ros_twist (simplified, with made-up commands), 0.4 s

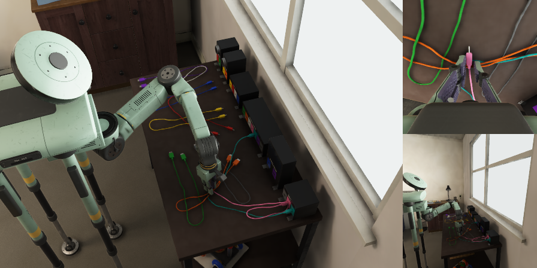R 575 -227 30, 3 -7 -100, 91 42 0, 17. Base. Camera 276 -1103 1483, 19 61 -77, 95 -33 -3

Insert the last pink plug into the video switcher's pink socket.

twist: {linear: {x: 0.001, y: 0.000, z: -0.007}, angular: {x: 0.00, y: 0.00, z: 0.00}}
gripper: {position: 0.017}
cmd_vel: {linear: {x: 0.000, y: 0.000}, angular: {z: 0.000}}
